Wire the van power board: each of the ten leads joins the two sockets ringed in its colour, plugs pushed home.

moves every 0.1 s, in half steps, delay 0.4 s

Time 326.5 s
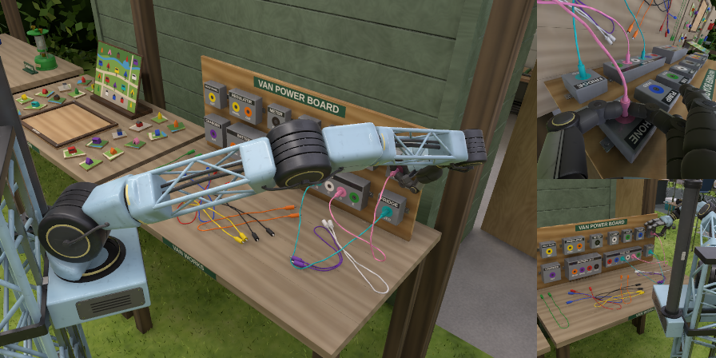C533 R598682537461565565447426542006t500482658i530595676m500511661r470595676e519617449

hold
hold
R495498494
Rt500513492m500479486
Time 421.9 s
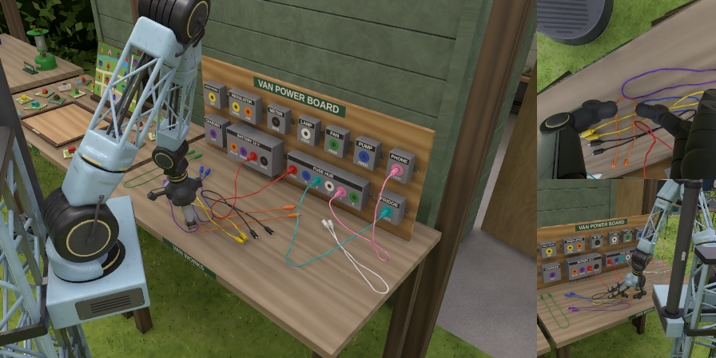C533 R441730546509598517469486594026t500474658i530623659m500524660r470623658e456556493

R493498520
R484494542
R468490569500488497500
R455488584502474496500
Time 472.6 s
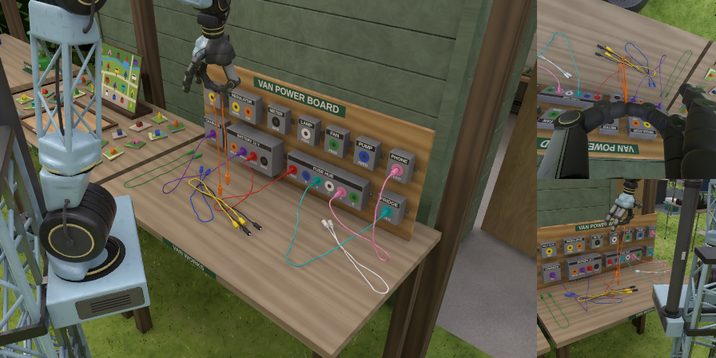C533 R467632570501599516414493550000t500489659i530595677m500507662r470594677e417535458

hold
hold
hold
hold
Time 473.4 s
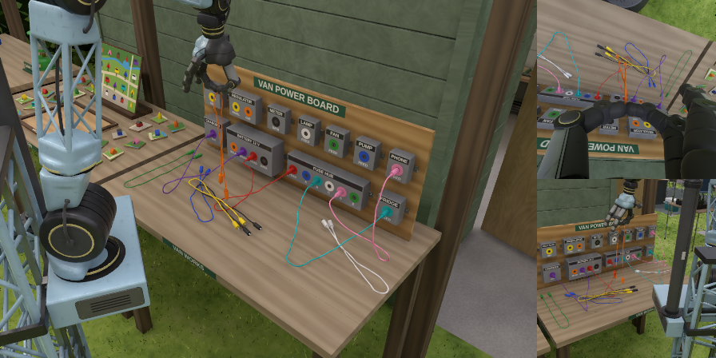C533 R467632570501599516414493550000t500489659i530595677m500507662r470594677e417535458

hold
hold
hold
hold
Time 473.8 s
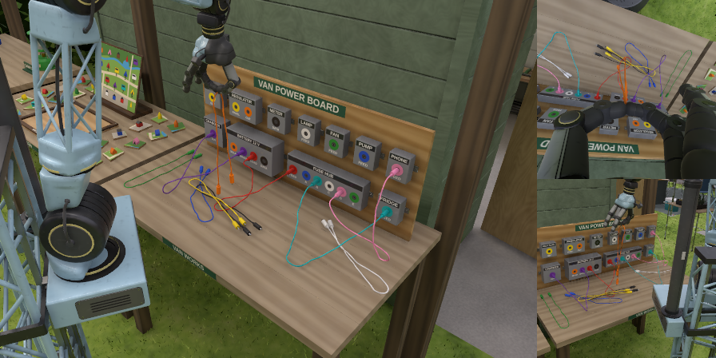C533 R467632570501599516414493550000t500489659i530595677m500507662r470594677e417535458

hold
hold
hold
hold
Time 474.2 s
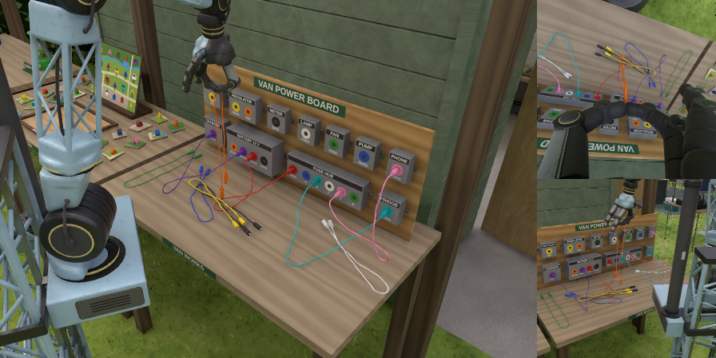C533 R467632570501599516414493550000t500489659i530595677m500507662r470594677e417535458

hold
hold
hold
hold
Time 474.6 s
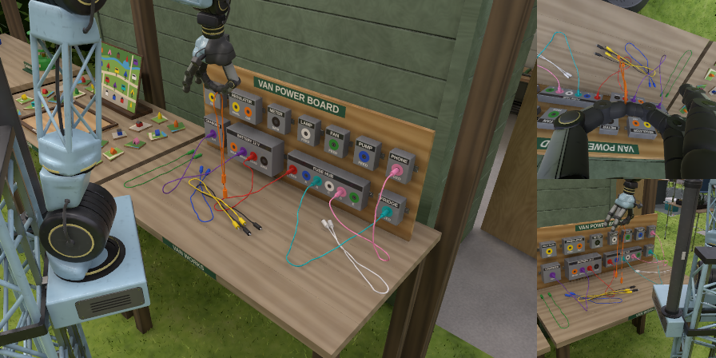C533 R467632570501599516414493550000t500489659i530595677m500507662r470594677e417535458

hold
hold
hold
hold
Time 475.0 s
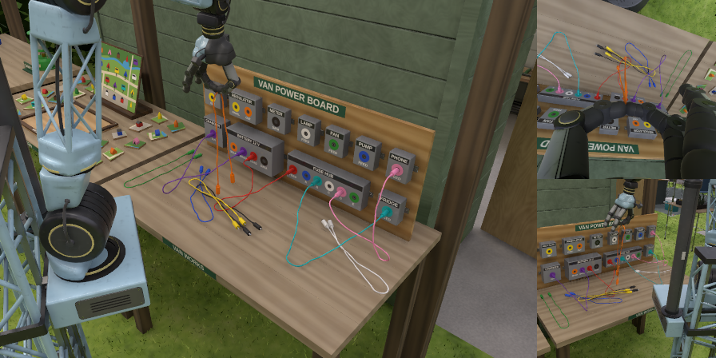C533 R467632570501599516414493550000t500489659i530595677m500507662r470594677e417535458

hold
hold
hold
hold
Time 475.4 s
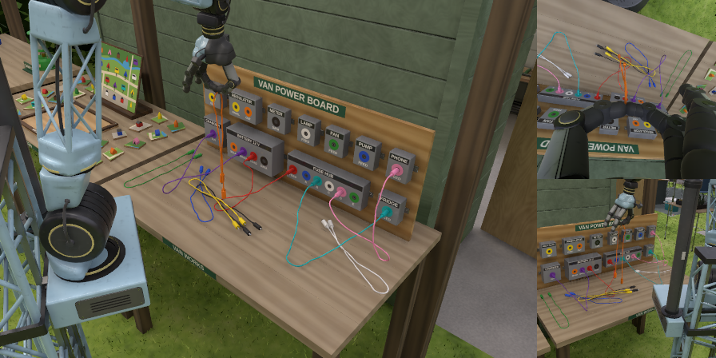C533 R467632570501599516414493550000t500489659i530595677m500507662r470594677e417535458

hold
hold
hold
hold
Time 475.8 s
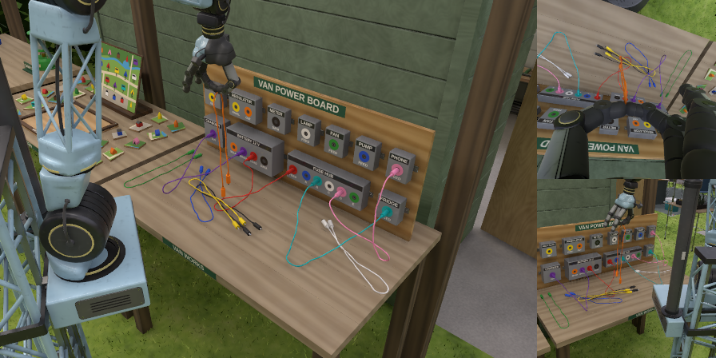C533 R467632570501599516414493550000t500489659i530595677m500507662r470594677e417535458

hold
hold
R514502503
R529504508
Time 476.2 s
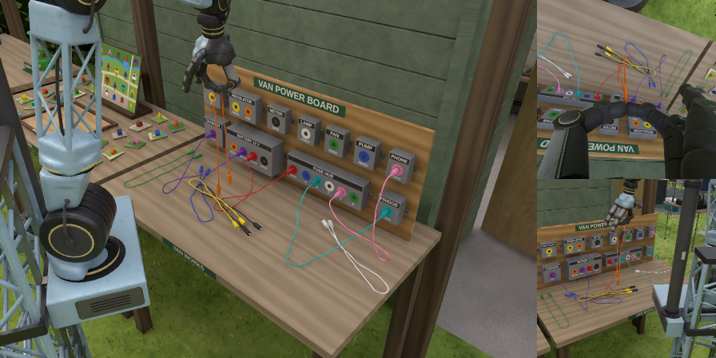C533 R467632570501599516414493550000t500489659i530595677m500507662r470594677e417535458

R550510516501504501500
R565514524501510501500
R588516531501522501500t500521485i500498501m500467473r500498500
R606520536501532501500t500518488i500495502m500471478r500494502
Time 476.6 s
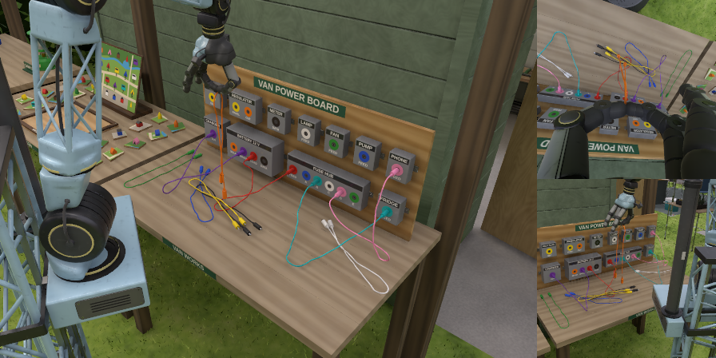C533 R468632570501599516414493550000t500489659i530595677m500507662r470594677e419535458

R614522539501540501500t500515490i500494502m500476483r500493503
R613522538501546499500t500516489i500497501m500475481r500498501
R601524530501542499500t500518487i500501499m500472478r500502499
R584526521503536500500t500520485i500503499m500469474r500505498
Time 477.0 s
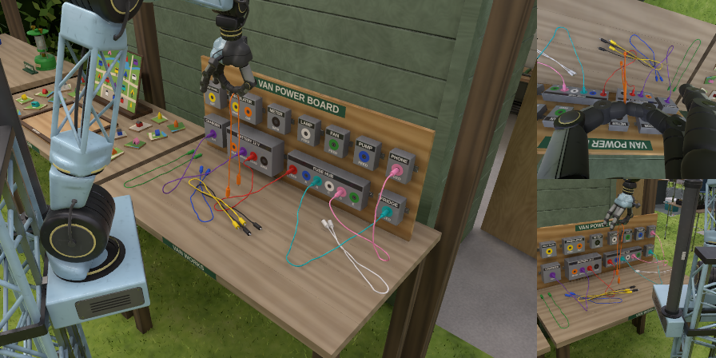C533 R482634575501599516418491557000t500489659i530594677m500507662r470594677e434539461

R565530506503530500500t500522483i500504498m500466471
R547534489503526497500t500524481m500464467r500503499
R528542474503526497500
R514548462501526499500
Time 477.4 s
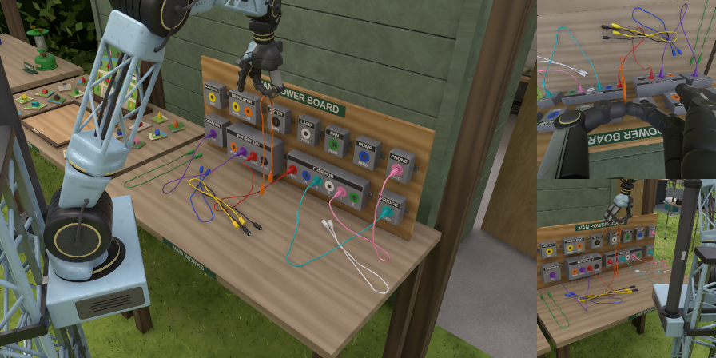C533 R505639582505599516439490579000t500489659i530590678m500507662r470589678e452547470

R504556451501530499500
R494564437501536499500
R485576421503542500500r500501500
R484586411501548501500
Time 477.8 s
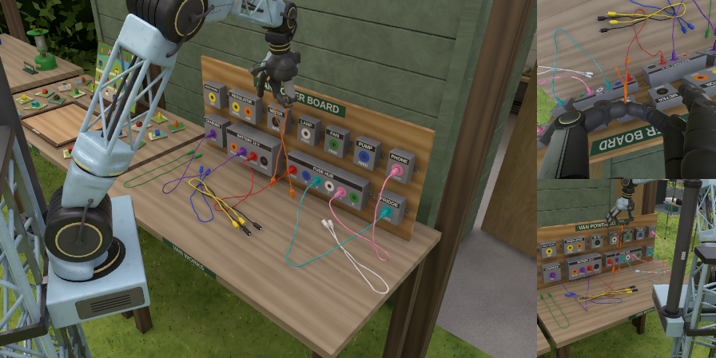C533 R516647581508598516457489590000t500489659i530594676m500507662r470593677e456549472

R482592406501550501500
R480594407503548500500
R480594404501538499500
R480596404500524500500
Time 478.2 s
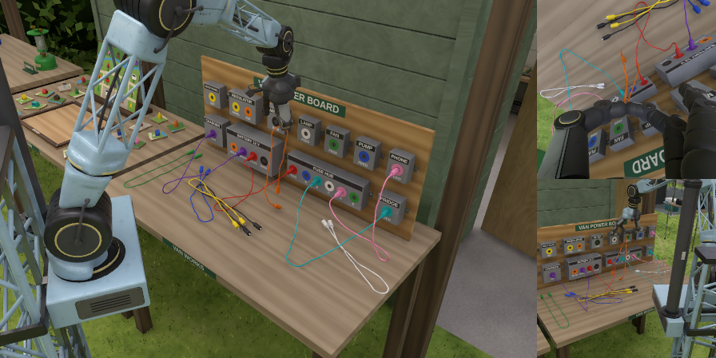C533 R515661569512598515481488597000t500489659i530594676m500507662r470594677e451546469

R480596404500512500500
R480596404
R480594404
R480596404
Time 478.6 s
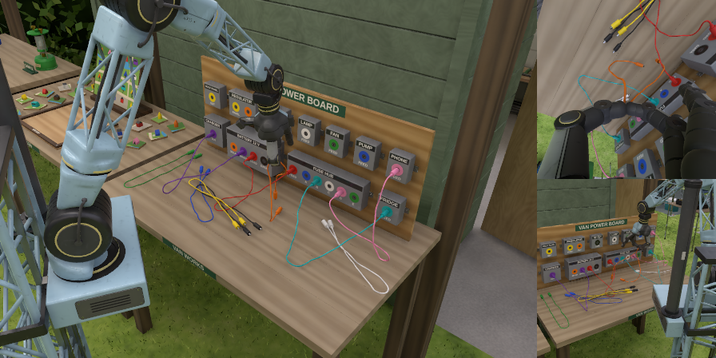C533 R511681549516598512515486598000t500489659i530594676m500507662r470594677e445543467

R482596406
R482594406
R483590410
R483584416
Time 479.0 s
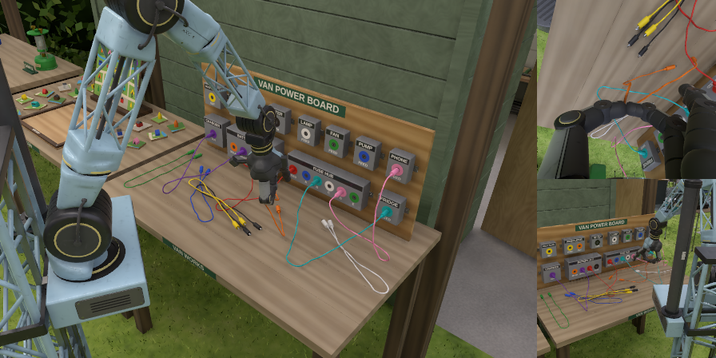C533 R507702528516598512520485597000t500489659i530594676m500507662r470594677e448544465

R485576424
R489568432
R490556441
R490548450t500523482i500501500m500464468r500501499
